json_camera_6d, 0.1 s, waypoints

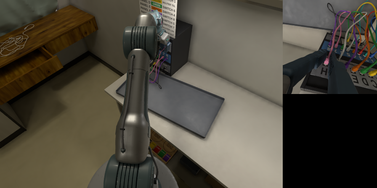R 140 -274 1109, 35 38 86, -70 -50 51, 10. Base. Camera 1681, -9 -63 -77
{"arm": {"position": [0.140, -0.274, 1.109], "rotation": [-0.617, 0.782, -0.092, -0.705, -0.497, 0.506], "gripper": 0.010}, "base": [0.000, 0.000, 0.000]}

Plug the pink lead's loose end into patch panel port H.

{"arm": {"position": [0.141, -0.274, 1.108], "rotation": [-0.616, 0.782, -0.095, -0.704, -0.493, 0.511], "gripper": 0.017}, "base": [0.000, 0.000, 0.000]}
